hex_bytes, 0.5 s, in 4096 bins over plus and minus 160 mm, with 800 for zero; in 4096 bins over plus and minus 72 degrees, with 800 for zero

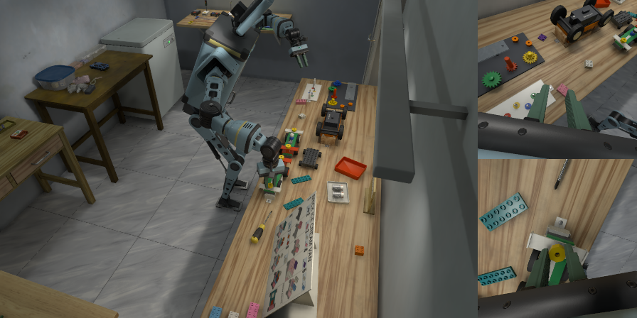R 94 1052 1071, 0 100 -1, -98 0 -20, 24. L 363 908 1963, 30 72 -63, -91 1 -42, 27. Base. Camera 1127, -3 64 77, 100 4 0

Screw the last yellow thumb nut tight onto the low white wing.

80080C804805801E45DF0800800800800800800C06800800800
